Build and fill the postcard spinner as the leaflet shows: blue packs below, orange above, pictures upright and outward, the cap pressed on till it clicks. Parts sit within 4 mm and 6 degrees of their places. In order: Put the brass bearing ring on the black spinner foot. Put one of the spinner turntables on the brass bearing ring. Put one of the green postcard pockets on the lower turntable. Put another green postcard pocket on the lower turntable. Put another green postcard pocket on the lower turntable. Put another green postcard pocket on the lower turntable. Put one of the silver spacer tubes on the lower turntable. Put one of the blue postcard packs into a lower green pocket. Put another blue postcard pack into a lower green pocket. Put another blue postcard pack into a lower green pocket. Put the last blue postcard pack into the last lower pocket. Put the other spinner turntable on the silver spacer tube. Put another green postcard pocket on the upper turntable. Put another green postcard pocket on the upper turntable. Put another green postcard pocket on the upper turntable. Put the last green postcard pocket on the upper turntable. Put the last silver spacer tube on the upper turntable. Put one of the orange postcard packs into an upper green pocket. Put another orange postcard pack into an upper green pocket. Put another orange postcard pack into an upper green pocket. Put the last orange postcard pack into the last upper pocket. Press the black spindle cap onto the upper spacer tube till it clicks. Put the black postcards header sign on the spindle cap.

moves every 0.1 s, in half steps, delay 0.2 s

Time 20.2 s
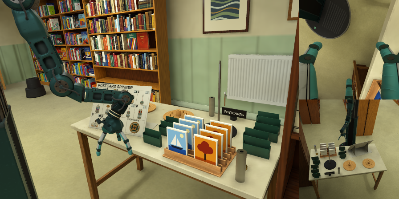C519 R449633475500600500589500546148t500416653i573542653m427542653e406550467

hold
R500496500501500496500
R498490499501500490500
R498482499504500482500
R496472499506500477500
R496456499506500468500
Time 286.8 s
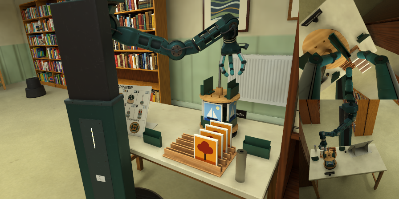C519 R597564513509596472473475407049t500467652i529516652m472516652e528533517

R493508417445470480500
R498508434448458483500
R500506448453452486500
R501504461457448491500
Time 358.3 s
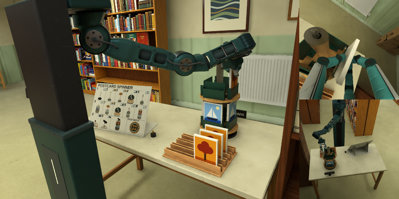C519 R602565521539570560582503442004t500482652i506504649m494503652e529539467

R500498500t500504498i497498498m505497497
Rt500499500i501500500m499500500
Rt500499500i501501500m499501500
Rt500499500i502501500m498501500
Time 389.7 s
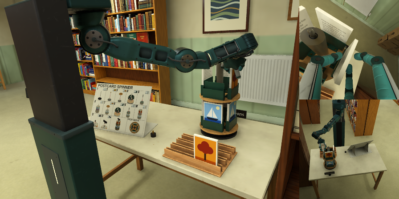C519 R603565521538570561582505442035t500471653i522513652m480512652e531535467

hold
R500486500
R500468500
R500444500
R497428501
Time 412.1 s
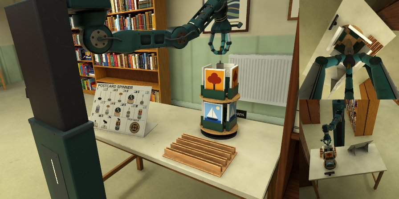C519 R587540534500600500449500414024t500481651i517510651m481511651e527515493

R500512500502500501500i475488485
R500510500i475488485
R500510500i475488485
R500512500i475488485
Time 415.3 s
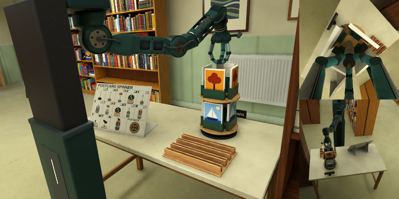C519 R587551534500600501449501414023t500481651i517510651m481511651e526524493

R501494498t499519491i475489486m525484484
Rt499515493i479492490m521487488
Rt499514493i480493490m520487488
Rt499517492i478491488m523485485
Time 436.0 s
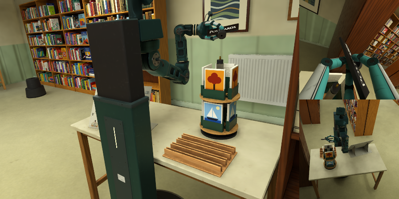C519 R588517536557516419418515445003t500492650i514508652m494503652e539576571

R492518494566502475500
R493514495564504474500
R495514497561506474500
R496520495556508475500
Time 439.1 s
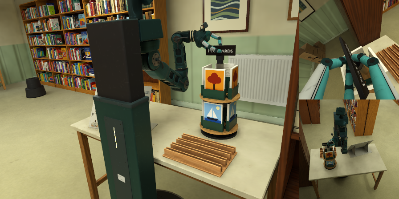C519 R587538536565553445432573490003t500492650i514508652m494503652e537587565

Rt500487502i504502499m489506500
Rt500484503i508504500m484509501
Rt500484503i509505500m483510502
Rt500492501i506504501m489506502
Rt500498500
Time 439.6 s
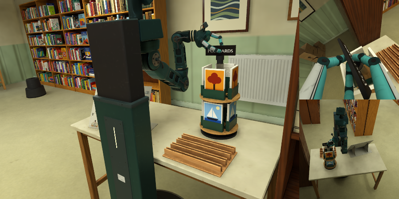C519 R587538536565553445432573490023t500479652i518510652m484509651e537586565

Ri500500501
Rm494504502
R500494500i499500500m493504503
R500478500m492504503
R499456502
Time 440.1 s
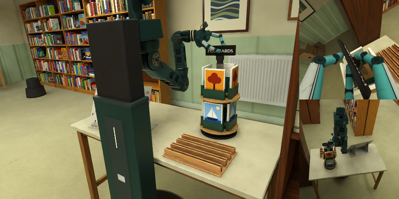C519 R587538535565553445432573490031t500475652i522513653m482511651e537586566

R499434502m499500500
R499418502m503498499
R499408502
R488408521499492497500
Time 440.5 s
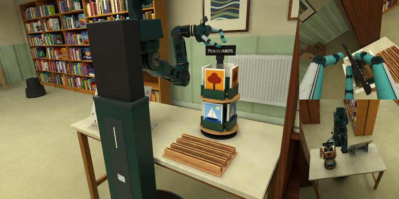C519 R586525536565553445432573490035t500475652i521512653m476514653e542573571

R472418551497482493500
R456432582498474489500
R446446596499468487500
R438458601499464487500
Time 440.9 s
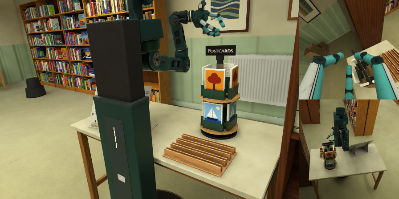C519 R582507545572550452436575482033t500475652i521512653m478513653e536556582

R437470600497464486500
R432480596499464487500
R426492594502464487500
R432510582501468488500
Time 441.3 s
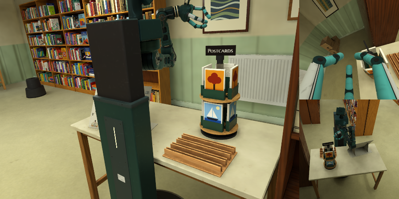C519 R571500565585543469449580468033t500475652i521512653m478513653e514554591

R448532561501476491500
R470544537501486496500
R489542516501494498500
R499530502
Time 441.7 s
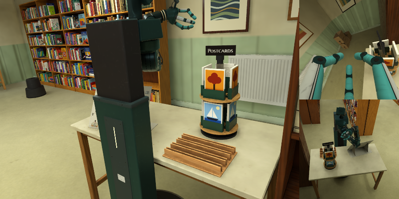C519 R557505581593536489463583459033t500475652i521512653m478513653e498564591

hold
hold
hold
R504508491501506503500t500495500i505503500m496503500
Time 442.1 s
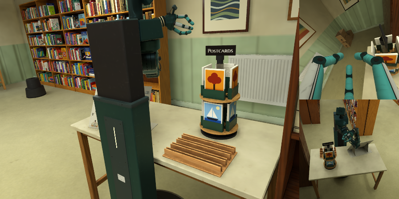C519 R557509582593536490463584459033t500475652i521512653m478513653e497568590

R509520477501514506500t500493500i507504500m494503500
R515532460503522507500
R519542448503530509500
R521550437504536512500
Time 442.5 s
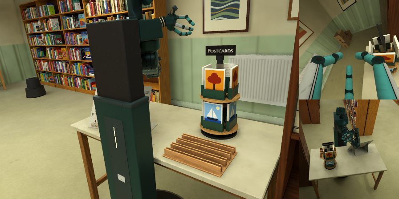C519 R558512578591538484459583462043t500470653i526515653m474515653e500570589

R522552433504538512500
R522552433505538511500
R521550437505536511500
R519542448503530509500
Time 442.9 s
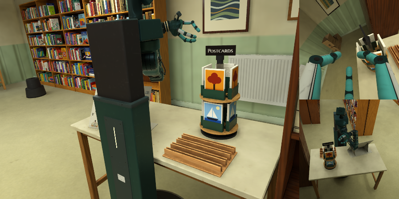C519 R562522564581546463444580477048t500468653i528516653m472516653e508577585

R518532456502522508500
R520524463501512506500
R527520465
R529516469
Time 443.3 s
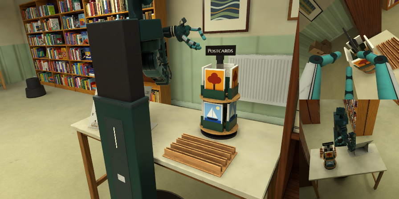C519 R566531553569551450437577491048t500468653i528516653m472516653e516581581

R525510474
R522506481
R519504486
R510502492
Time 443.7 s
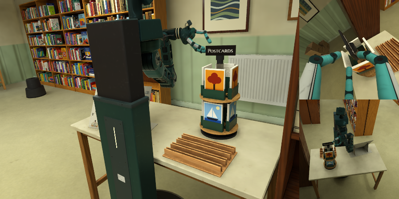C519 R572534547569552449436576491048t500468653i528516653m472516653e522583577

hold
hold
hold
hold
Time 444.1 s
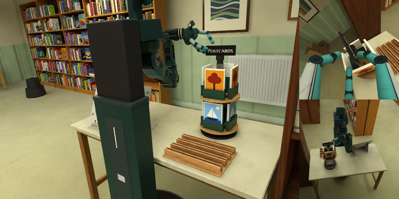C519 R573534546569552449436576491048t500468653i528516653m472516653e523583576

R504500505
R507500507
R508500510
R508500510
R506500509
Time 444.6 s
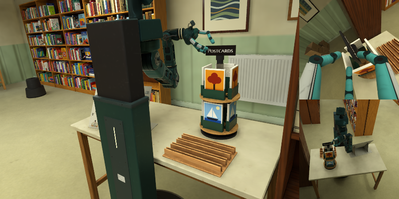C519 R574534547569552449436576491048t500468653i528516653m472516653e524584576

R505500506
R504500505
R504498505
R502498504
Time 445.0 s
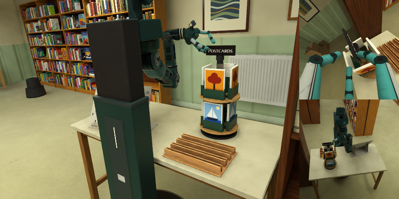C519 R576534549569552449436576491048t500468653i528516653m472516653e524584575

hold
hold
R488500499
R477498499
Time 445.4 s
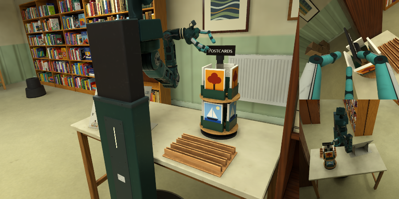C519 R576534549569552449436576491048t500468653i528516653m472516653e524583576

R466492511
R463486523t500497500i502501500m498501500
R457482534t500492500i507504500m493504500
R456478543t500487500i511506500m488507500
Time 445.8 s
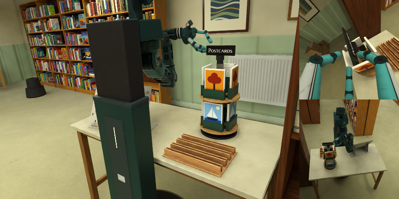C519 R570532551569552449436576491048t500467653i529516653m472516653e519582579

R464470553500494500500t500487500i512507500m488507500
R474462562500488500500t500491500
R475454575500484500500
R474448584500482500500
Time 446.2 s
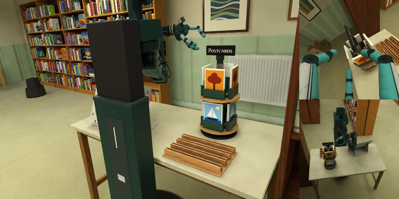C519 R562526562571552452437576488076t500453653i540523653m460523653e509576585

R475448582500482500500
R479454573500482500500
R484466555500486500500
R490478536501492498500
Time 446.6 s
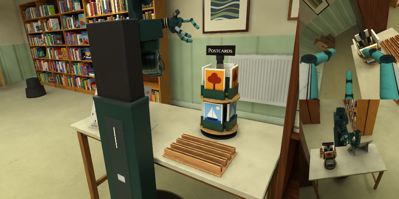C519 R557515581577552462439576480079t500452653i542524653m459524653e502565591

R498488518501496498500
hold
R500500500
hold
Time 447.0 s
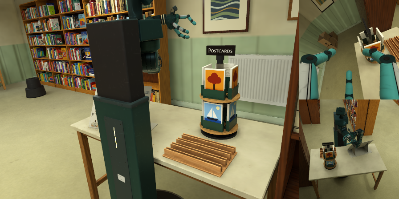C519 R556513584578551464440577478079t500452653i542524653m459524653e500562592

hold
hold
hold
hold
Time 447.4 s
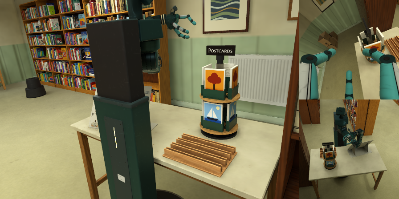C519 R556513584578551464440577478079t500452653i542524653m459524653e499562592

hold
hold
hold
hold
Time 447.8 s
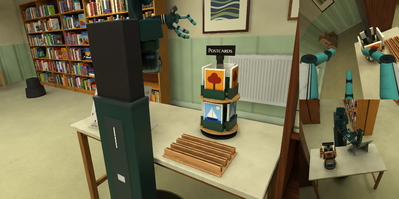C519 R556513584578551464440577478079t500452653i542524653m459524653e499562592

done
